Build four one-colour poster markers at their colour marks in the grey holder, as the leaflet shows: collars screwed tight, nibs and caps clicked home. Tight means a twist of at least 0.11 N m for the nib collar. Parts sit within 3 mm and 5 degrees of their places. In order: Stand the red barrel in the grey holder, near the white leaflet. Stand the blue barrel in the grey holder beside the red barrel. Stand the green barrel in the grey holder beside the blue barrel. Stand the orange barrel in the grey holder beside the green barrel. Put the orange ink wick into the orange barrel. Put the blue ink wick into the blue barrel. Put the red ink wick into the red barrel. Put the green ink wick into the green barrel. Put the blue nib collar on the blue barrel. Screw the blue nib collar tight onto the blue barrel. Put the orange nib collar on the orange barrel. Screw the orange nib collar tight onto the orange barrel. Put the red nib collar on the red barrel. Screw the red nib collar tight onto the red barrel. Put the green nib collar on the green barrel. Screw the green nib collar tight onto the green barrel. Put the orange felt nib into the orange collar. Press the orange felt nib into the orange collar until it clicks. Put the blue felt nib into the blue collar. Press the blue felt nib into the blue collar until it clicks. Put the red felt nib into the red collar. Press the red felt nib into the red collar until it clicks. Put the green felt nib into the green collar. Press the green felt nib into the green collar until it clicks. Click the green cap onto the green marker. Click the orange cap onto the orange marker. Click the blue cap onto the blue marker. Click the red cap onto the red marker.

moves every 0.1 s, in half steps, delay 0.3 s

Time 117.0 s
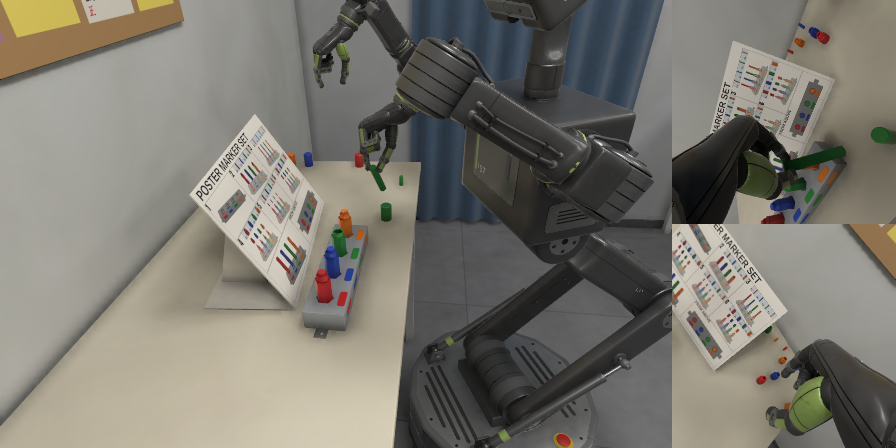C532 R490571545500600501404500471027t515518625i515576626m507544574r490540566l479539560e552576585 L512600471480589459590500456002t515465624i516440625m507455563r490457556l478458551e531537405

L453494435467506517500t501494499m500500502e492514478
L447500443469506518500e481530480
L448508460473504515500i501506499r500500501l501500501e475538489
L454510476479502512500e477534498
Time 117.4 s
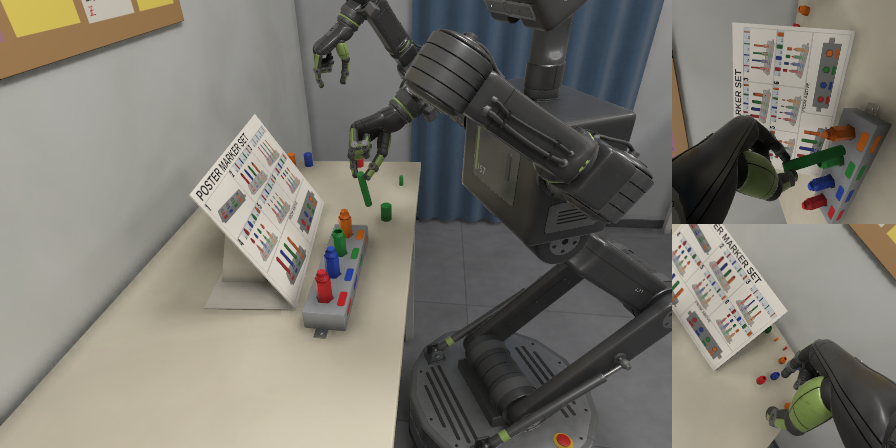C532 R490571545500600501404500471027t515518625i515576626m507544574r490540566l479539560e552576585 L504596455468574441588499452003t516465624i516439625m507455565r490458558l478459553e533535398

L474506488488502507500e486522502
L493500495i500506498
hold
hold
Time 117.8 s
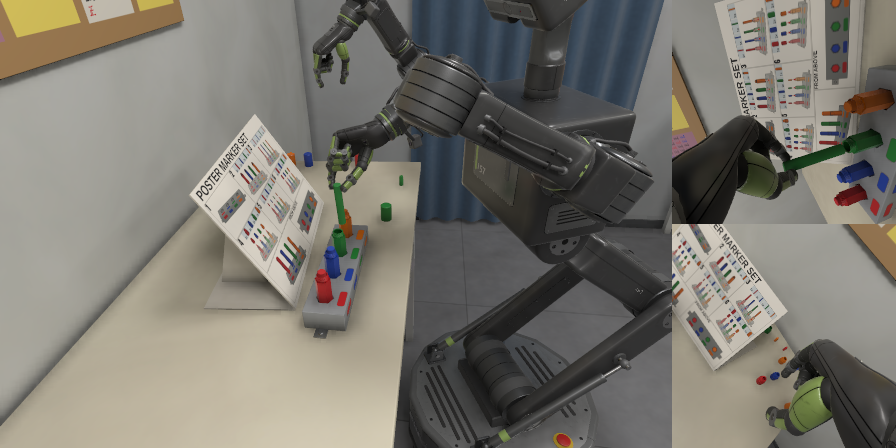C532 R490571545500600501404500471027t515518625i515576626m507544574r490540566l479539560e552576585 L491597445458556428586499449003t516465625i516439626m507456566r490458559l479459554e528543395

hold
hold
L503508500497500500500
L503516500495500497500e488520510
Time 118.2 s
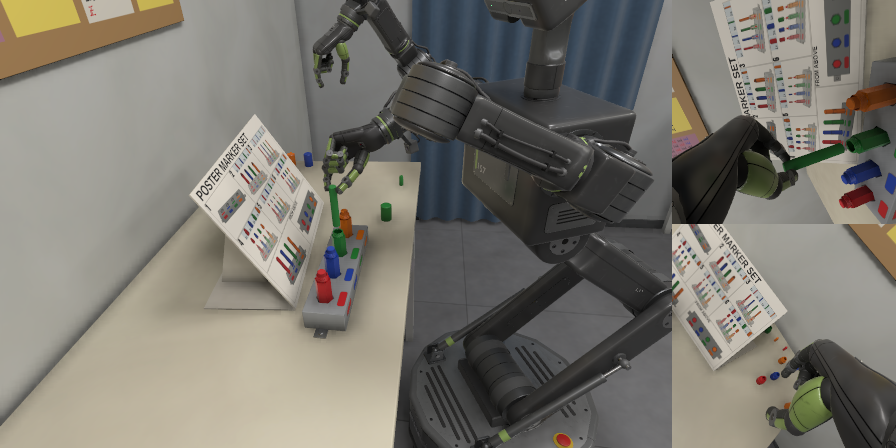C532 R490571545500600501404500471027t515518625i515576626m507544574r490540566l479539560e552576585 L491597445457555428586499449003t516465625i515439625m507455566r490458559l479459554e528543395

L503518500e484530506
L502516499e486530502
L503524497e483536501
L503534497e478548502
